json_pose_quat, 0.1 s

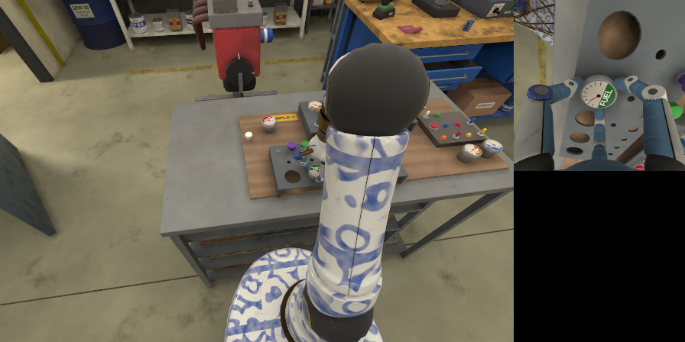R 439 -113 937, -2 -1 -100, 98 -22 -2, 51, tips 0 -34 146, 28 16 146, -29 17 146. Base. Camera 14 141 1542, 60 -9 -80, -14 -99 0
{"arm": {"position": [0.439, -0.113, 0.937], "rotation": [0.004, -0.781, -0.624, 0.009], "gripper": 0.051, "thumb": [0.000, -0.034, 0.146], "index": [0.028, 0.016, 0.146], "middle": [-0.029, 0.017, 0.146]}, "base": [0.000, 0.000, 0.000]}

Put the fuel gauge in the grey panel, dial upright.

{"arm": {"position": [0.439, -0.113, 0.936], "rotation": [0.004, -0.781, -0.624, 0.010], "gripper": 0.036, "thumb": [0.000, -0.013, 0.139], "index": [0.004, 0.000, 0.135], "middle": [-0.005, 0.002, 0.134]}}
